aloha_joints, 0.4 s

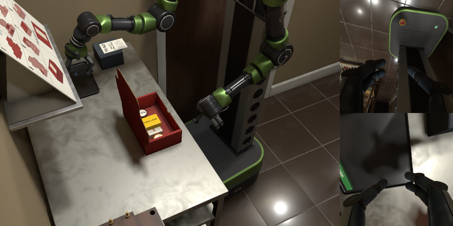R joints -2 16 96 -10 -74 -166, 620 -220 952, -1 0 -100, -97 22 1, 34, tips 0 -26 146, 12 25 147, -12 25 147. L joints -1 -26 96 39 -91 94, 173 152 719, -41 2 -91, 2 -100 -3, 43, tips 0 31 146, 12 -29 146, -12 -30 147. Torso joints 691. Base. Camera 951 1010 2013, -36 -57 -74, -84 54 0
[-0.011, -0.447, 1.667, 0.684, -1.593, 1.646, 0.34, 0.000, 0.031, 0.146, 0.012, -0.029, 0.146, -0.012, -0.030, 0.147, -0.035, 0.281, 1.672, -0.173, -1.286, -2.889, 0.27, 0.000, -0.026, 0.146, 0.012, 0.025, 0.147, -0.012, 0.025, 0.147, 0.691, 0.000, 0.000, 0.000]

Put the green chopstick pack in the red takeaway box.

[-0.011, -0.447, 1.668, 0.684, -1.593, 1.646, 0.34, 0.000, 0.030, 0.145, 0.012, -0.030, 0.146, -0.012, -0.030, 0.146, 0.044, 0.552, 1.210, -0.149, -1.077, -2.912, 0.27, 0.000, -0.027, 0.146, 0.012, 0.025, 0.147, -0.012, 0.025, 0.147, 0.691, 0.000, 0.000, 0.000]
